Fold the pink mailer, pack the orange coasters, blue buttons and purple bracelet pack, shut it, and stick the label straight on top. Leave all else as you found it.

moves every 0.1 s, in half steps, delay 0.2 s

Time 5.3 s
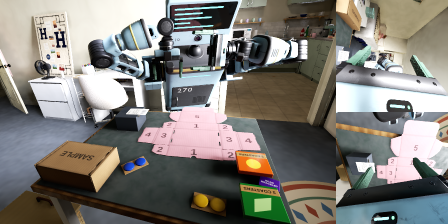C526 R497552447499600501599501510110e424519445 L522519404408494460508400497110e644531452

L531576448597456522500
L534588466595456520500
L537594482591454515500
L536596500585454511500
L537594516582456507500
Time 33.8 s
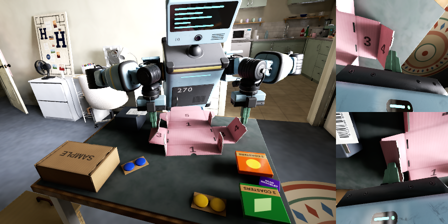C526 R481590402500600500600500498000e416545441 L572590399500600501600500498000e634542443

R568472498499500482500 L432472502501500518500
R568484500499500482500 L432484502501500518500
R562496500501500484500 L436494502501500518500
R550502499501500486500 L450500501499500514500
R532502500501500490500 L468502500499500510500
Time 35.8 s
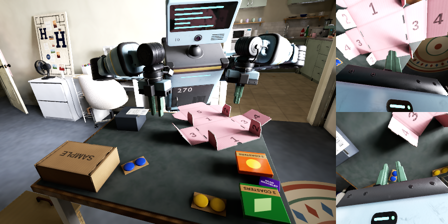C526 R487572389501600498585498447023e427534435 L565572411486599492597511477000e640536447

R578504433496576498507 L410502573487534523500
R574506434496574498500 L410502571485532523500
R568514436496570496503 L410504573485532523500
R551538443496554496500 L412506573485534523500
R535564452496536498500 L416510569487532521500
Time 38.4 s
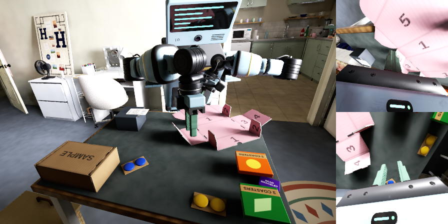C526 R513575362501600493526493404026e464534423 L533584446451586484571529436000e633547441

R471500544502430502500 L620492477519458483500e575484561
R471502544504430502495 L622492477519458481500
R471504544504428504500 L622490477517460481500
R471502542502428504495 L619488479517460483500
R471502544502428502500 L621490479517458481500
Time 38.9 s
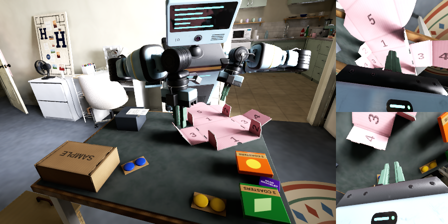C526 R505576375502600496581496441015e448534426 L566581440472595484593524473000e654542457

R471502544504430502500 L621490479517458481500e539492556
R469502542504430504500 L619490479519458481500
R471506542502430504491 L619492481517458483500
R472522534502440502500 L607508484515464485500
R473540522502456502500 L589530489513472487500
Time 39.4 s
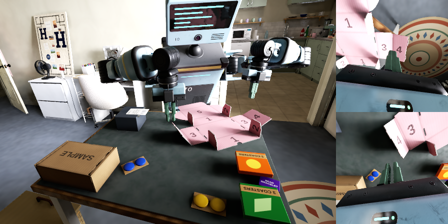C526 R497576387501600499600499505002e436536430 L598578435491599494599509514000e667541473

R473570508502476502500 L564566496509482490500
R478586499502490500500e480532507 L540586502
R486560497e486522505 L518560503
L506520500e504502506
R500500500 L500502500
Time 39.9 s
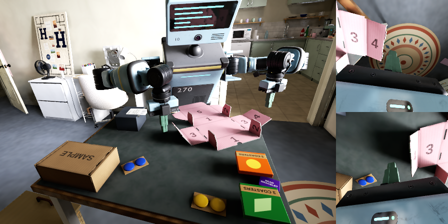C526 R491590391500600501594500533000e427544433 L616590434499600501595500532000e673548483

hold
hold
hold
R521470509 L500500500
R543444525500500500513
R555454545
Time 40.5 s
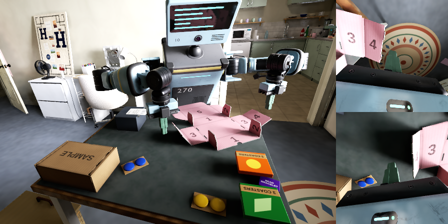C526 R490592391501600501594499533000e427545433 L616592434500600500595500532000e673548484

R558482564500502502524
R560496572e523482491
R562500576500500500512
R564502576
R564504576500500500512
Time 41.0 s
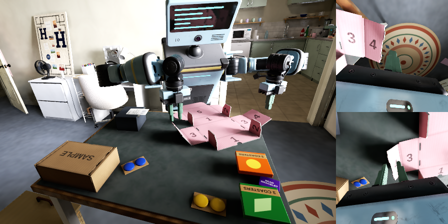C526 R503584402500600500595500533026e433539430 L616592434500600501595500532000e673548484

R562502576
R556500571
R535500544
hold
R500500500
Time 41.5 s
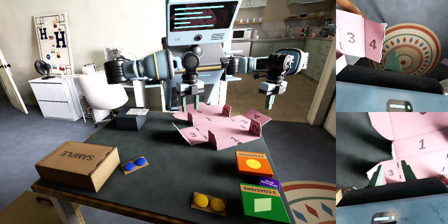C526 R521584424499600499595501533050e445536426 L616593434500600501595500532000e673548484

hold
R500504500500500498491e498498502
R500522500e498506500
R498540502500500500490e494516498
R498550502
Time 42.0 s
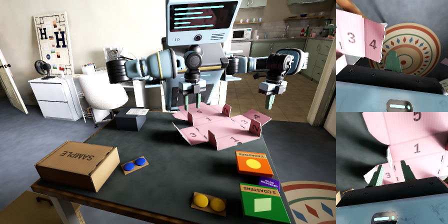C526 R523585426500600500595500533041e446536426 L616593434500600500595500532000e673548484

R498552502500500500491
R498550502500500498500
R500546504502500498478
R500530502
hold
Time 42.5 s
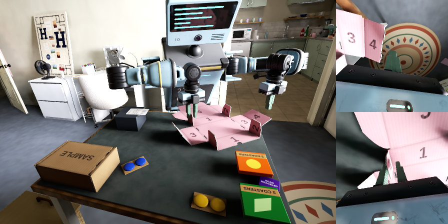C526 R522597427500600500595500533022e445542425 L616592434500600500595500532000e673548484

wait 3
R500504500
R498500500
R494496498500502500500
R472494494500512500500
R450494491500524500500
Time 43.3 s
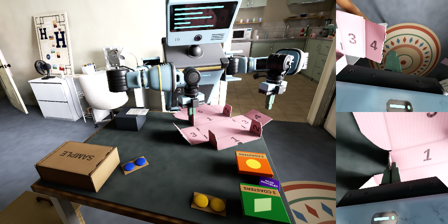C526 R522600427501600501595499532002e445544425 L616593434500600500595500532000e673548484

R434496490500530500500e434496528
R429498488500534500500e430496534 L494498494500502500500
R433502488500534500500e438500534 L474496458500510500500
R443504489500528502500 L453490421500520500500
R462506492500518502500 L440488404500526498500
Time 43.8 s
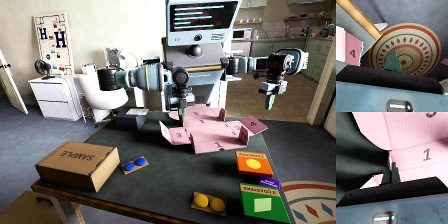C526 R508599425501600500599499511002e431544431 L616592433500600500595500531000e673548483

R484510497500508500528 L438488404500528498500
L438488404498528500500
R500504500 L439492408498526500500
L443510422498520500500
R500492500 L447526443500516500500
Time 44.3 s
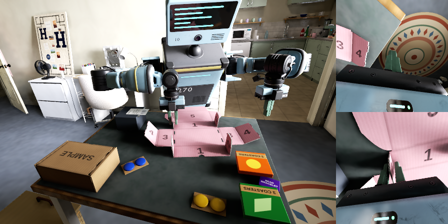C526 R500601423501600500600499496023e424545435 L601589409500600501600500509000e657545459

R502456500 L468522470
R504420496500500498495
R511418485500500496500
R522438465500500492485e516474495 L502500500
R538466440501500486500e523490487 Le502496502
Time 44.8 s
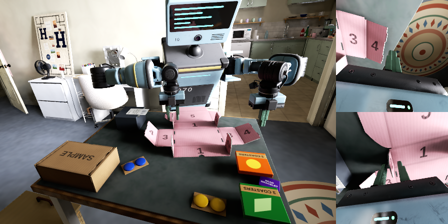C526 R500592423501600500600499496028e424542435 L590592396501600501600499497000e645547449

R551486423499500480487e529508480
R553500419499500478500e531516478
R548514427499500482500e529518478
R533544450499500488500
R515570477498500494500
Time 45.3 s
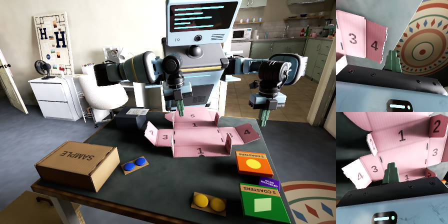C526 R511583407515599500599485496000e431540432 L591592396500600500600500497000e645546449

R504552492
R500518498
hold
hold
hold
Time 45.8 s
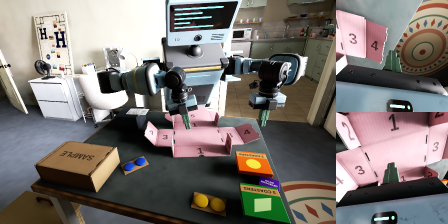C526 R515594400521598500598479497000e433546429 L590592396500600500600500497000e645546449

hold
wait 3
R500522498 L500520500498502500500
R500546498 L500540500
R500556498 L498548500500502502500
R500550498 L496540500
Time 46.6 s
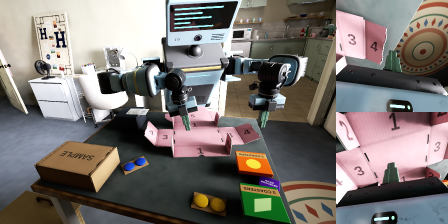C526 R515595400521598499598479497000e433547429 L590594396500600500600500497000e645547449

R500530500498498500500 L490522499
R500514500 L482500501
L478488501
L480482499e486484491
L482478499
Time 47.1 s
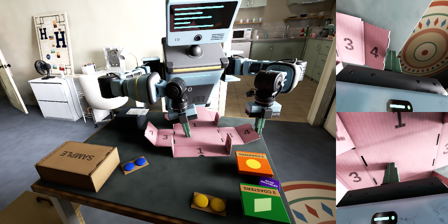C526 R515604399521598498598479497000e433552429 L588601397500600500600500496000e645551448

R500514500502500500500 L482476499
L474476498
L466478500
L458480501
L452486501
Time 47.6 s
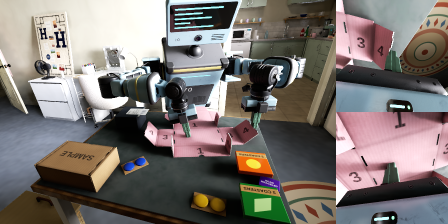C526 R515604399521598499598479497000e433552429 L583595397500600500600500496000e641548446

L446486501
L444478501500500502500
L442466503500500506500e465478486
Re500500500 L438458502501502512500
L434462502501500516500
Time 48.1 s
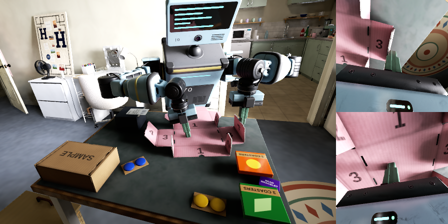C526 R515604399521598499598479497000e433552429 L571590397499600500600501496000e633545442

L430472502501500518500
L432488502501500518500
R500506500 L438496502501500516500
R500468500 L450502503501500514500
R500424500 L468504502501500510500
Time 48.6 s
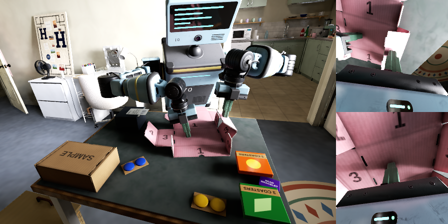C526 R515604399521598499598479497000e433551429 L551581398484599500599516496000e624542438

R498398500 L512496499500500500500
R490402501500500502500e502448506 L556486497499500488500e525480512
R466428502500500506500 L578486497499500482500e533474516
R440454502502500508500 L584488495499500480500
R414480503501500512500 L584492495499500482500
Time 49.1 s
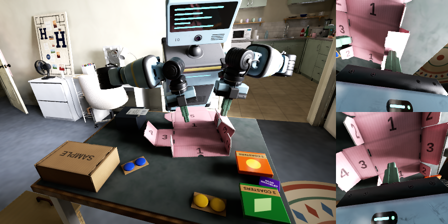C526 R514583399520598499598480497000e433542430 L554579398485599500599515496000e624542438

R398496502501500514500 L582490495499500484500
R390502501501500516500 L578482497499500488500
R390504503501500516500 L562474498
R392508504501500514500 L506474500500500502500
R396516502499500512500 L446482503502500508500e467486486
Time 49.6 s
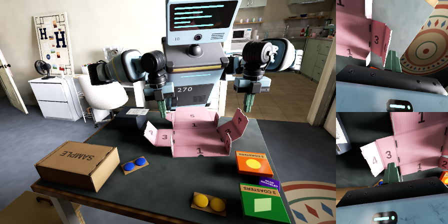C526 R488579400508600500600492497000e421540438 L575576397498600499600502496000e634539443

R406538502499500510500e453516545 L404496502501500512500e449496477
R420554501e457518544 L389506505501500514500e440506472
R454538501 L385510505501500516500e437508474
L389518505501500518500e443510479
L408534505501500514500e453520483
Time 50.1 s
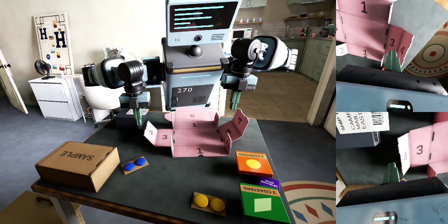C526 R463588401500600500600500497000e407544450 L556573398489599500599511496000e626537440

L428554504499500510500
L448578501500500506500
L468588500
L486560501
L496520502
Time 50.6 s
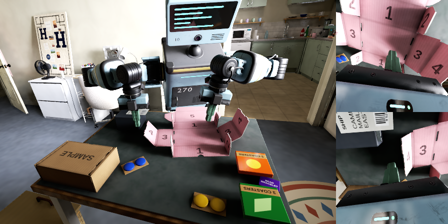C526 R463588401500600500600500497000e406545452 L536588399480598501598520496000e614544435

hold
hold
R504520500 L500524496
R510538501 L498548494
R512546501 L496558496
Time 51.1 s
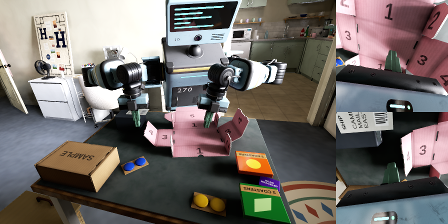C526 R463589401500600500600500497000e406545452 L535593399479598500598521496000e613549434

R512540501502500500500 L496550496
R518524501 L498532498e500510500
R528506500
R532494498
R534486496
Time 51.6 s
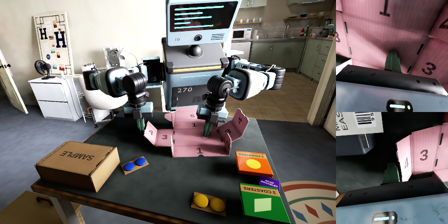C526 R467598401500600500600500497000e407548450 L534603398479598500598521495000e612554434

R538482496
R542480496
R546470497500500498500
R550462497500502496500e527476478
R554458497498500492500e527476482
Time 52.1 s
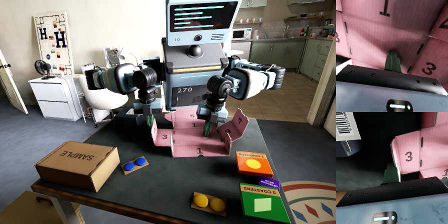C526 R478593401500600501600500497000e413547444 L534603398479598501598521495000e612554434

R560460498499500488500e527480482
R562470496501500484500
R564478496501500482500
R560490496499500484500
R554498497499500486500 L500506498
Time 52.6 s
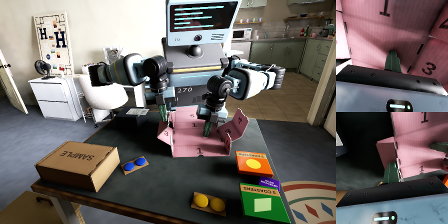C526 R493583400510599500599490496000e421542438 L534603398479598501598521495000e612554434

R544502497499500486500 L500466498
R528504498501500490500 L500420498
R484494501500500502500 L500394504498502502500
R440486502499500514500e477484519 L497400514496506502500e502448506
R416484503501500520500e468482526 L488426537490516503500e514458509
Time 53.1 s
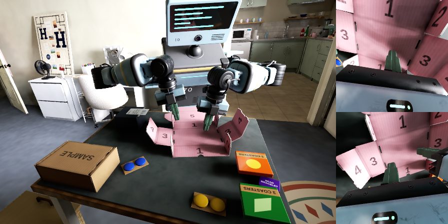C526 R505583400521598500598479496000e426543434 L534595397479598501598521496000e612550434

R410488503501500520500e466488528 L478452561482526507500e520472507
R410490503501500518500e464492532 L475476581475536509500e529490510
R412488503501500516500 L470486596471542510500e530498508
R426472502501502510500 L466492602471544510500e518498505
R448460495500510506510 L466494602471546510500e512494505
